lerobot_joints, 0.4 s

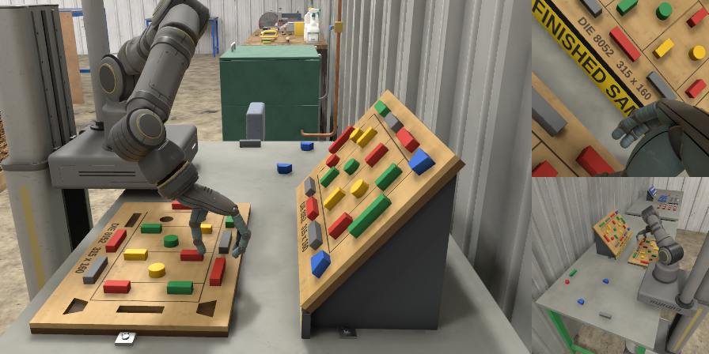R joints 38 55 -47 88 86 69 -118, 315 -426 58, 2 -1 -100, 100 0 2, 41, tips 13 11 104, 18 65 105, 3 65 105. Torso joints 592. Base. Camera 424 -1124 433, -5 94 -34, 100 5 -1
{"j1.pos": 38.4, "j2.pos": 55.4, "j3.pos": -46.8, "j4.pos": 87.8, "j5.pos": 86.2, "j6.pos": 68.9, "j7.pos": -118.0, "grip.pos": 51, "thumb_x.pos": 13.0, "thumb_y.pos": 11.4, "thumb_z.pos": 104.2, "index_x.pos": 18.3, "index_y.pos": 64.7, "index_z.pos": 105.4, "middle_x.pos": 3.5, "middle_y.pos": 65.1, "middle_z.pos": 105.4, "t1.pos": 592.3, "forward.pos": 0.0, "left.pos": 0.0, "turn_left.pos": 0.0}

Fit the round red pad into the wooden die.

{"j1.pos": 21.8, "j2.pos": 39.3, "j3.pos": -50.7, "j4.pos": 113.5, "j5.pos": 84.3, "j6.pos": 63.2, "j7.pos": -126.1, "grip.pos": 57, "thumb_x.pos": 13.2, "thumb_y.pos": 10.4, "thumb_z.pos": 104.2, "index_x.pos": 17.7, "index_y.pos": 68.4, "index_z.pos": 105.3, "middle_x.pos": 3.5, "middle_y.pos": 68.8, "middle_z.pos": 105.2, "t1.pos": 591.7, "forward.pos": -0.2, "left.pos": -0.1, "turn_left.pos": 0.0}
